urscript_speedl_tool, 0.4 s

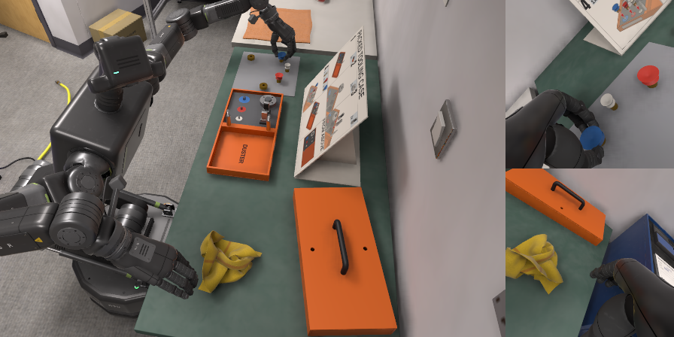R -175 712 323, 0 100 0, 99 0 -16, 96, tips 15 -12 123, 21 106 124, 4 106 125, -13 107 122, -28 104 102. L 115 826 1265, 0 100 0, -91 0 41, 21, tips 15 -28 124, 23 -64 125, 6 -64 125, -10 -42 56, -22 -42 51. Base. Camera 862, 0 77 64, 100 0 0

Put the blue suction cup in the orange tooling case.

speedl(in_tool([0.000, 0.000, 0.000, 0.00, 0.00, 0.00]), a=5) # right
rq_move(0) # right
set_thumb([0.000, 0.000, 0.000]) # right
set_index([0.000, 0.000, 0.000]) # right
set_middle([0.000, 0.000, 0.000]) # right
set_ring([0.000, 0.000, 0.000]) # right
set_little([0.000, 0.000, 0.000]) # right
speedl(in_tool([0.091, 0.009, -0.126, 0.00, 0.00, 0.00]), a=5) # left
rq_move(239) # left
set_thumb([0.000, 0.000, 0.000]) # left
set_index([0.000, 0.000, 0.000]) # left
set_middle([0.000, 0.000, 0.000]) # left
set_ring([0.000, 0.000, 0.000]) # left
set_little([0.000, 0.000, 0.000]) # left
set_base([0.000, 0.000, 0.000])
